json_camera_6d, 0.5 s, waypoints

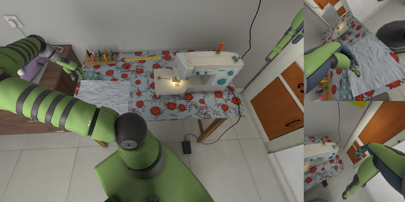R 368 -151 400, 0 53 85, 79 -53 33, 118, tips 15 -28 141, 23 110 144, 6 110 144. L -460 -134 858, -11 52 85, -99 -4 -10, 17, tips 15 -25 147, 23 -57 144, 6 -58 144. Camera 859, 0 -53 -85
{"right": {"position": [0.368, -0.151, 0.400], "rotation": [-0.618, -0.668, 0.414, 0.786, -0.525, 0.326], "gripper": 0.118, "thumb": [0.015, -0.028, 0.141], "index": [0.023, 0.110, 0.144], "middle": [0.006, 0.110, 0.144]}, "left": {"position": [-0.460, -0.134, 0.858], "rotation": [0.015, 0.854, -0.520, -0.994, -0.045, -0.102], "gripper": 0.017, "thumb": [0.015, -0.025, 0.147], "index": [0.023, -0.057, 0.144], "middle": [0.006, -0.058, 0.144]}}

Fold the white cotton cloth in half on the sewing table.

{"right": {"position": [0.368, -0.151, 0.400], "rotation": [-0.618, -0.668, 0.414, 0.786, -0.525, 0.326], "gripper": 0.118, "thumb": [0.015, -0.028, 0.141], "index": [0.023, 0.110, 0.144], "middle": [0.006, 0.110, 0.144]}, "left": {"position": [-0.535, -0.074, 0.929], "rotation": [0.006, 0.853, -0.522, -0.993, -0.057, -0.104], "gripper": 0.018, "thumb": [0.015, -0.025, 0.147], "index": [0.023, -0.058, 0.144], "middle": [0.006, -0.058, 0.144]}}
